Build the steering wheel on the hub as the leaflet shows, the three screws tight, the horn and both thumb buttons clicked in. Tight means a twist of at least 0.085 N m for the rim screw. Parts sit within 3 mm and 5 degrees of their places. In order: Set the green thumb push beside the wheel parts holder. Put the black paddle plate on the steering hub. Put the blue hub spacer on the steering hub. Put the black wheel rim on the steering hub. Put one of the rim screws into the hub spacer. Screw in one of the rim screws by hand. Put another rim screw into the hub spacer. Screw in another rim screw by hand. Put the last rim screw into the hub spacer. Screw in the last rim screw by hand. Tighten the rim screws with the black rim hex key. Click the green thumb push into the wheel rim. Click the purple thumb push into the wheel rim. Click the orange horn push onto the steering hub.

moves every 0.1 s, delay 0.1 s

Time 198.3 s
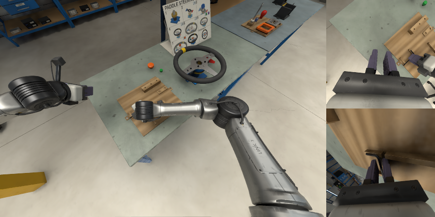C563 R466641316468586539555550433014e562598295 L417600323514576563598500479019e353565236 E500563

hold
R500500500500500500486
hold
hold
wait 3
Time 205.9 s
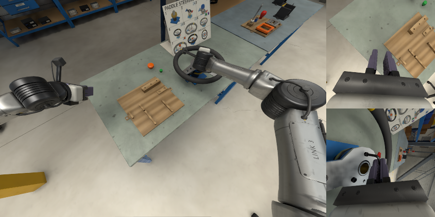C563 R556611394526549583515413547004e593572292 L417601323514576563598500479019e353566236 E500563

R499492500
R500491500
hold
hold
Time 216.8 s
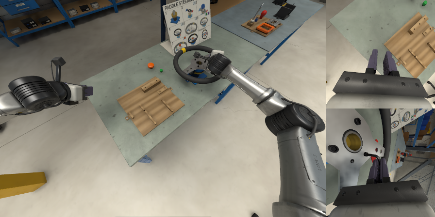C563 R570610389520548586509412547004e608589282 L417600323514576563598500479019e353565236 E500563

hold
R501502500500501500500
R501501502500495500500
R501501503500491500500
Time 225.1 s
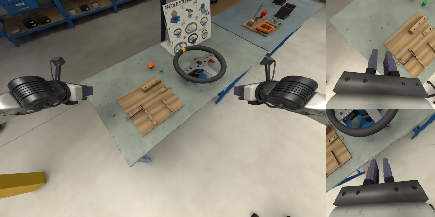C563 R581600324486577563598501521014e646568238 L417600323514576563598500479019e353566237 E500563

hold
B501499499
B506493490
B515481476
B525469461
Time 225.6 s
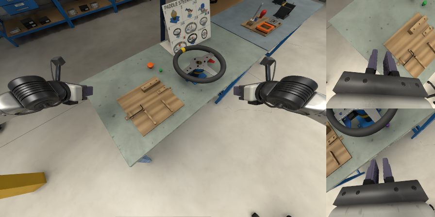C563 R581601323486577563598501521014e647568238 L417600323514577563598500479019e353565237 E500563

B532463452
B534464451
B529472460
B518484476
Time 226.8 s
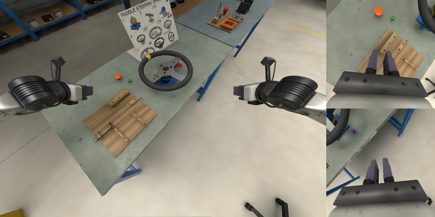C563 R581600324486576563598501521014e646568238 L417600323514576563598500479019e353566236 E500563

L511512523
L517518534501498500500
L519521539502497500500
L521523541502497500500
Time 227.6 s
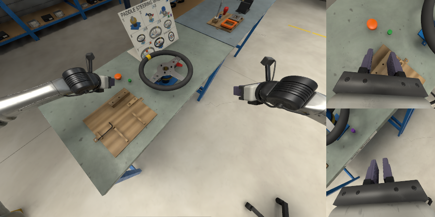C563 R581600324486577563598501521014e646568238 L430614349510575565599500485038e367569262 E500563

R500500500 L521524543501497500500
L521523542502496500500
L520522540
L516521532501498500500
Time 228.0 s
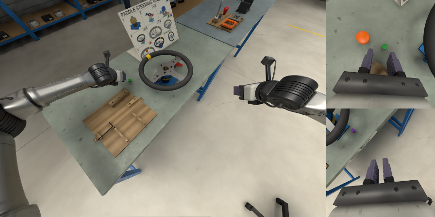C563 R581600324486576563598501521014e646568238 L439624367507574567599500490038e381574277 E500563

L511521523501498500500
L506520513
L502519505e509507505
L500511500
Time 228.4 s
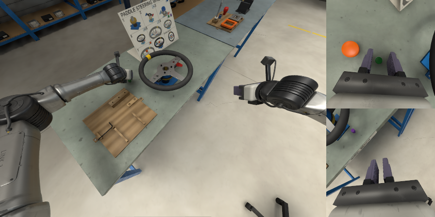C563 R581600324486576563598501521014e646568238 L444633377505574568600500492038e392580284 E500563

hold
L499500500
hold
hold
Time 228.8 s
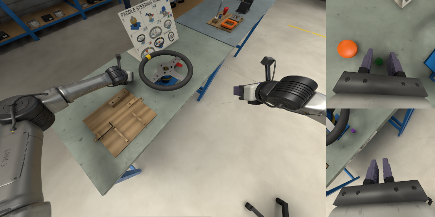C563 R581600324486576563598501521014e646568238 L444636377505573568600500492038e392581284 E500563

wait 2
L500502500
L500504500
L501508500
L500510500
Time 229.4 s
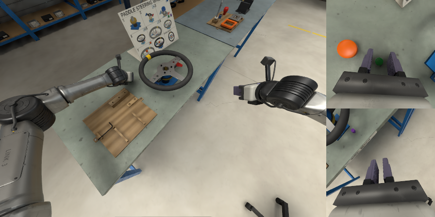C563 R581600324486576563598501521014e646568238 L444637377505573568600500492038e393581284 E500563

L500508499
hold
hold
L500500500500500500462
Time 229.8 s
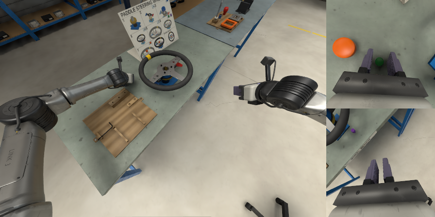C563 R581600324486576563598501521014e646568238 L444640377505573568600500492038e393583284 E500563

hold
hold
hold
hold
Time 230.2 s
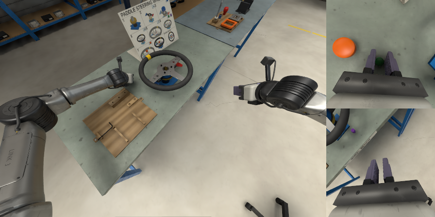C563 R581600324486576563598501521014e646568238 L444640377505573568600500492022e393583284 E500563

hold
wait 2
L500491500
L500482500
L502476500
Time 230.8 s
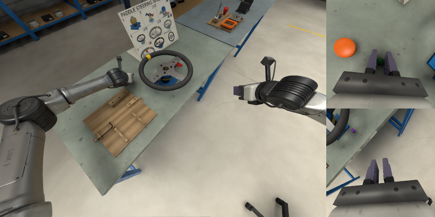C563 R581600324486577563598501521014e646568238 L444637377505573568600500492020e393583284 E500563

L506475498
L513471495500502500500
L519465493500503500500
L523459491500504500500e501477502
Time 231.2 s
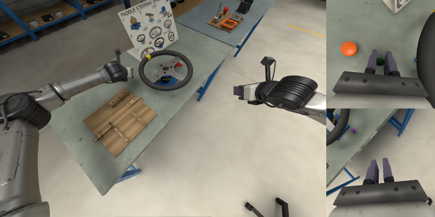C563 R581600324486576563598501521014e646568238 L448626376506573568600500490020e392578284 E500563

L526456490500504500500e504474503
L528455489500504500500e507474504
L530456489500504500500
L535466486499505500500
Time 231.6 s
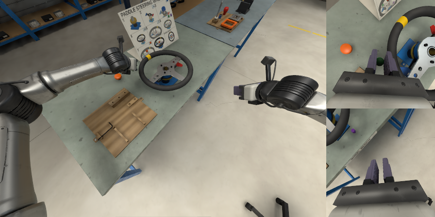C563 R581600324486577563598501521014e646568238 L459607371510573568599500485020e393567285 E500563

L542476483500506500500
L546496481500506500500
L546511481500506499500
L540520484500505500500
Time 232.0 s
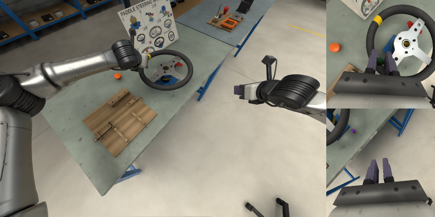C563 R581599324486576563598501521014e646568238 L476600364516573566597500477020e399562288 E500563

L531520487500504500500e517507508
L518520492500503500500
L507519497
L501513500
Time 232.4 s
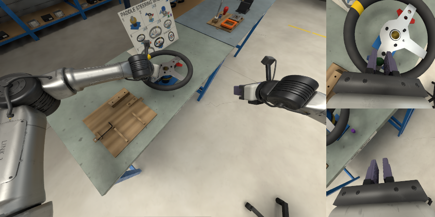C563 R581600324486576563598501521014e646568238 L487609360519573566596500472020e406566292 E500563

L500504500
L500500500
hold
hold
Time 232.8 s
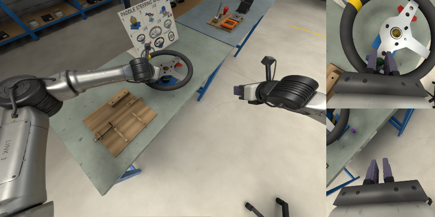C563 R581600324486576563598501521014e646568238 L487611360519573565596500472020e406568292 E500563

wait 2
L500500500
L501501500
L501503499
L501505499
L500506500
L500506500
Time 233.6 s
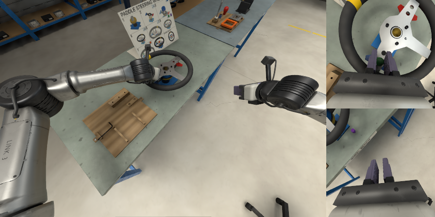C563 R581600324486576563598501521014e646568238 L488612359519573566596500472020e407569292 E500563

L500506500
L500506500
L500506500
L500508500
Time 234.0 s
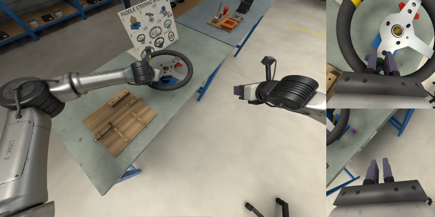C563 R581600324486576563598501521014e646568238 L488614360519573566596500472020e407570292 E500563

L500511500
L500513500
L500500499500500500500
hold
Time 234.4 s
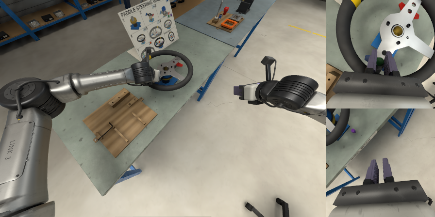C563 R581600324486576563598501521014e646568238 L488614359520572566596500472020e407571292 E500563

R500500499 L500500500
hold
hold
hold
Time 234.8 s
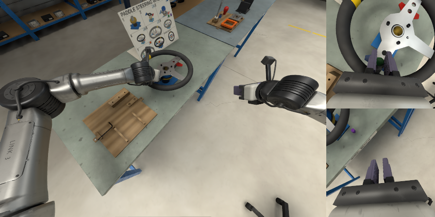C563 R581600324486576563598501521014e646568238 L488614360519573566596500472020e406571292 E500563

L500500500499500500500
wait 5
L500500500500500500510
L500500500500500500509
hold
hold
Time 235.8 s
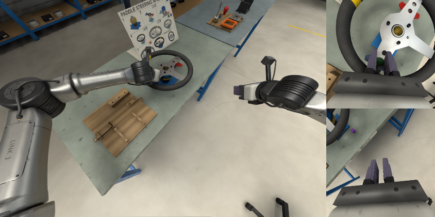C563 R581600324486576563598501521014e646568238 L488614360519573566596500472020e407570292 E500563

hold
hold
hold
hold
R492506509502494500524 L499490500
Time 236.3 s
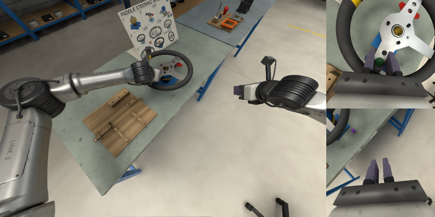C563 R581600324486576563598501521014e646568238 L488614360519573566596500472029e407570292 E500563

R483513519504487501500 L498481499
R475520528505481502500 L488478495
R471523532506478503500 L476483488499499500500
R468525534507476503500 L463489481e466490483
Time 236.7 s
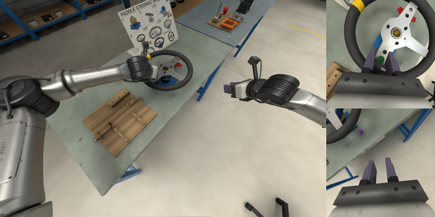C563 R574606332472573563592501540030e644570243 L484608358519573566596500472029e404567291 E500563

R467526534507475504500e482512532 L455494476499498500500
R467526534507475505500e478511535 L451495475499498500500
R467524535506475506500e475517535 L451495475
R468525534505476505500e472534532 L452496475498499501500
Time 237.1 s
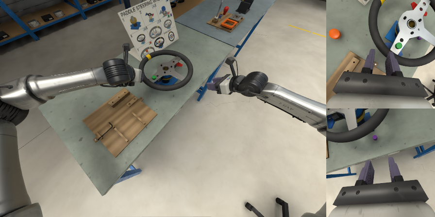C563 R560617346447565554572500570038e637575256 L466605348517574565597500474029e388564282 E500563

R469524533505476506500e466543532 L452496475498498501500
R470525531505476506500 L451496475
R470523530504477507500 L451495475499498500500
R473521524503482506500 L451495475
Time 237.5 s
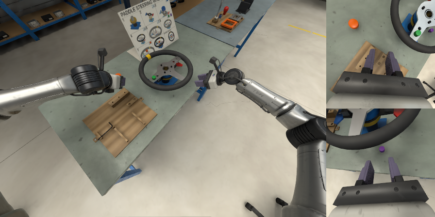C563 R547627360426556536544500590038e622590270 L446603338515575564597500476029e371563267 E500563

R476518518502487504500 L451495475499498500500
R481514512502493502500 L454496476498498500500
R484511507 L459496478
R490507504 L467497483
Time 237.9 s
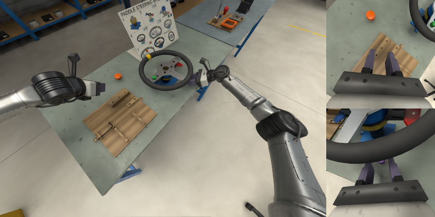C563 R538634367417551524528500596038e606600280 L426600327514576563598500479029e358565248 E500563

L476498488
L487499494499499500500
hold
hold
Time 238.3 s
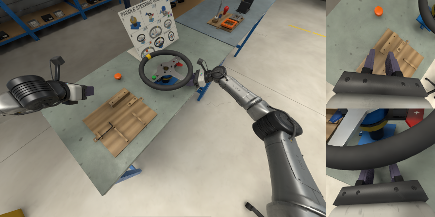C563 R536635368418551525528500596038e604601281 L417600323514577563598499480029e353566237 E500563

hold
hold
R497502500
R494504501
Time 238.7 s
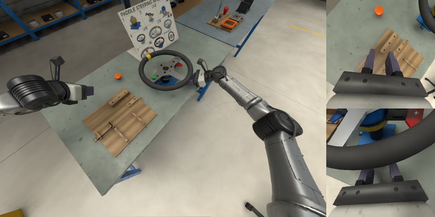C563 R536635368418551525529500596038e604601281 L417600323513577563598499480029e353566237 E500563

R490506502
R489507503
R489507503
R491506503
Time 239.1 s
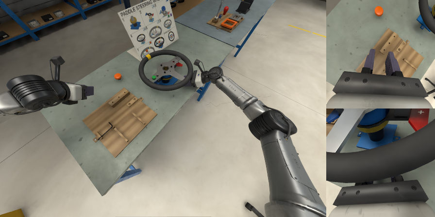C563 R532637369418551525528500596038e601602282 L417600323513577563598499480029e353566237 E500563

R495503502499500499500
R498501500
R500500500500500500500
R501500500500500500462
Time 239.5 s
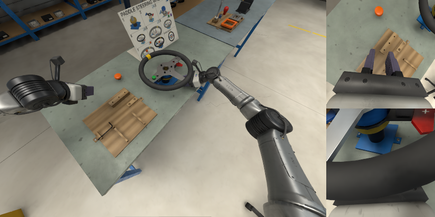C563 R530638369418552524528500596038e598602283 L417600323513577563598499480029e353566237 E500563

hold
hold
hold
hold
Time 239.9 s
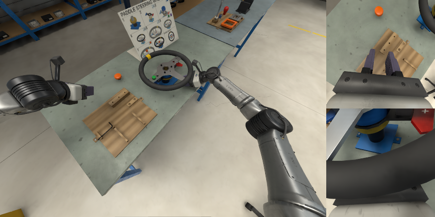C563 R530638369418552524528500596031e598602283 L417600323513577563598499480029e353566237 E500563

hold
hold
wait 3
R510492497
R521483494
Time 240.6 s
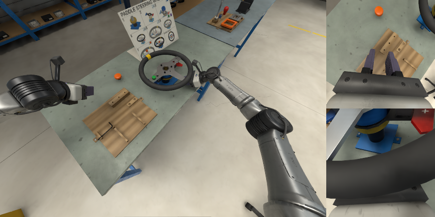C563 R530638369418552524528500596020e598602283 L417600323513577563598499480029e353566237 E500563

R534476490
R540472488500502500500
R539465487500505501500
R533458488500509501500
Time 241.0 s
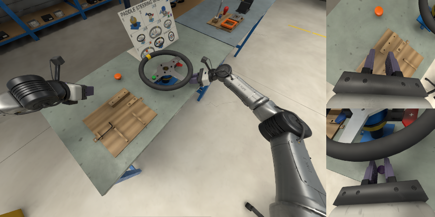C563 R542629366419552525530500595020e610598278 L417600323513577563598499480029e353566237 E500563

R524452490500514500500
R516450494500518500500
R503458503500521500500e517464492
R491468512500523500500e505461502
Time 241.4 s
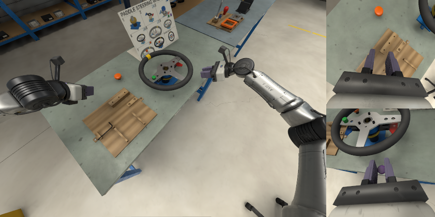C563 R553610362425552540547500588020e624587270 L417600323513577563598499480029e353566237 E500563

R482478518500524500500e494462511
R477488521500523500500e484464519
R474496523500521500500e477473522
R471498526500521500500
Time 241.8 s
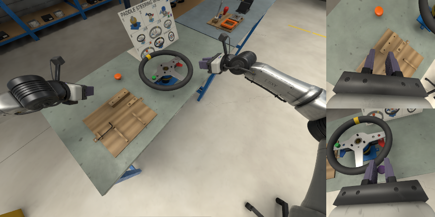C563 R547601368442552563573500568020e622572273 L417600323513577563598499480029e353566237 E500563

R467499530500524500500
R464500534500527501500
R462504535500530501500
R463508533500529500500
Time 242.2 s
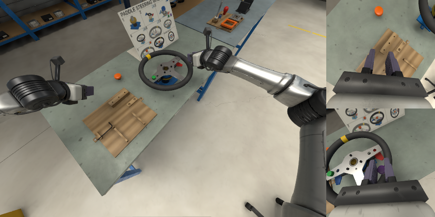C563 R534600380465552578591500541020e607570285 L417600323513577563598499480029e353566237 E500563

R468513528500525500500e438511524
R477519521500519500500
R488522511500512500500
R496522504
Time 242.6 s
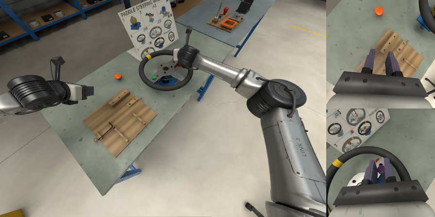C563 R521605392493551585600500508020e582576295 L417600323513577563598500480029e353566237 E500563

R501513500
hold
hold
hold
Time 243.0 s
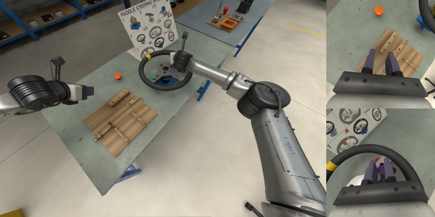C563 R520610393497552586600500503020e579579296 L417600323513577563598499480029e353566237 E500563

hold
hold
hold
R500500506
R500501511
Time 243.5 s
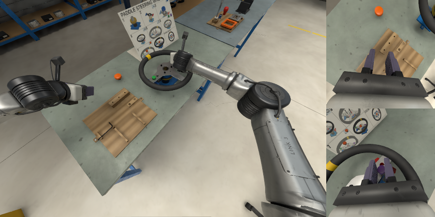C563 R520610393497552586600500503020e579579296 L417600323513577563598499480029e353566237 E500563

R499501512
R500501509
R500500505
hold
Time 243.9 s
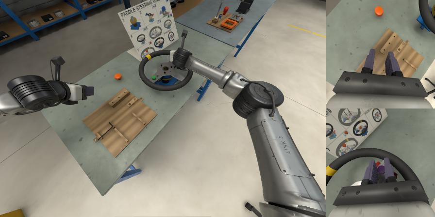C563 R519611397497552585600500503020e575579297 L417600323513577563598499480029e353566237 E500563

hold
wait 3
R500502500
R500505500
R500506500
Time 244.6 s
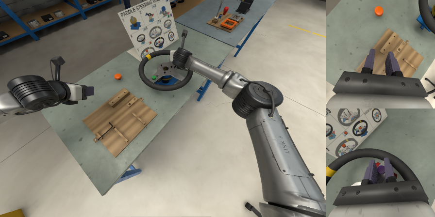C563 R519611398497552585600500503020e575579297 L417600323513577563598499480029e353566237 E500563

R500506500
R500506500
R500506500
R500507500
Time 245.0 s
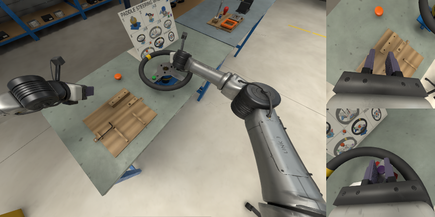C563 R519613398497552586600500503020e574581297 L417600323513577563598499480029e353566237 E500563

R500509500
R500512499
R500514499
R501514500499501500500
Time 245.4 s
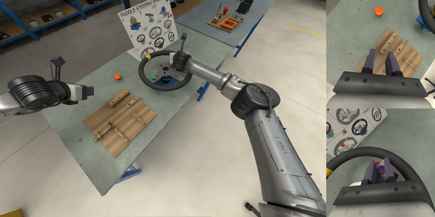C563 R519614398497551586600500503020e574581297 L417600323513577563598499480029e353566236 E500563

R500500499499500500500
R500500499499500500500
L500500499
hold
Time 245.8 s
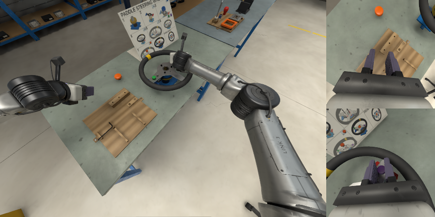C563 R519614398497551586600500503020e574581297 L417600323513577563598499480029e353566237 E500563

hold
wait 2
R500500499499500500500
hold
hold
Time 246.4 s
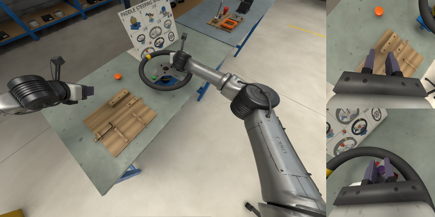C563 R519614398497551586600500503020e574582297 L417600323513577563598499480029e353566237 E500563

hold
R500500499500501500510
R500500499500501500509
hold
hold
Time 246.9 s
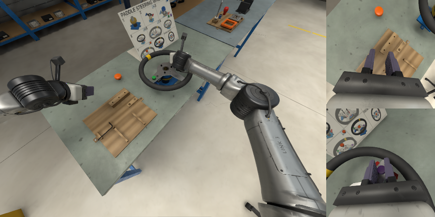C563 R519614398498551586600500502020e574582297 L417600323513577563598499480029e353566237 E500563

hold
hold
hold
hold
hold
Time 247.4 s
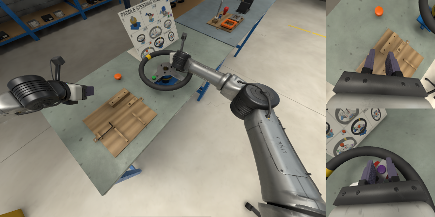C563 R519614398498551586600500502029e574582297 L417600323513577563598499480029e353566237 E500563

hold
R501500500
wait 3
R500490500 L501505512500498500533
R501481498499499500500 L502511525501496500500
R510478490498499500500 L505517537501495500500
R521483478497498500500 L506519544501493500500
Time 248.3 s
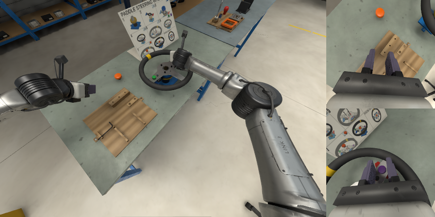C563 R519610397497552586600500503029e575579297 L418602328512577563598499483029e355567241 E500563

R530490466496497500500 L506521547501492500500e521505539
R535495459495497499500 L506522547502492500500e523506538
R537496456494497500500 L505522548502493500500e525507537
R537497455494497500500 L505522548502492500500e528509537
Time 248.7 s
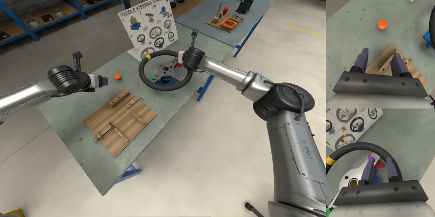C563 R530605385495556583600500506029e593576292 L420611347505576565600499493062e363569256 E500563

R538496455493497500500e550490471 L505521549502492500500e530509536
R537497455493496499500e545489470 L506522548502492501500
R537496455494496499500e545489466 L505521547501492501500
R537497455494497499500 L505520544501493500500
